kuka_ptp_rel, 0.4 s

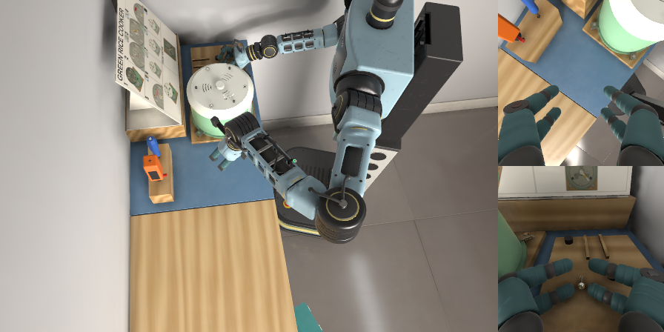R joints -9 19 -14 92 27 -13 79, 537 -198 806, 88 26 -41, 28 -96 0, 17, tips 19 -17 109, 19 16 109, -19 16 109, -19 -16 109. L joints 10 97 -17 135 87 -66 99, 377 291 1009, 21 -15 -97, -57 -82 0, 62, tips 19 39 131, 19 -39 131, -19 -39 131, -19 39 131. Torso joints 756. Base. Camera 242 768 1971, 7 -42 -90, -98 -19 2

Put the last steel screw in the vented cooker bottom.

R: PTP_REL {A1 -0.03, A2 -0.03, A3 0.03, A4 0.05, A5 -0.03, A6 -0.04, A7 0.00}
R: GRIP(6.5)
R: SET_thumb({thumb_x 0.0, thumb_y 5.1, thumb_z -0.1})
R: SET_index({index_x 0.0, index_y -4.9, index_z -0.1})
R: SET_middle({middle_x 0.0, middle_y -4.8, middle_z 0.1})
R: SET_ring({ring_x 0.0, ring_y 4.7, ring_z 0.5})
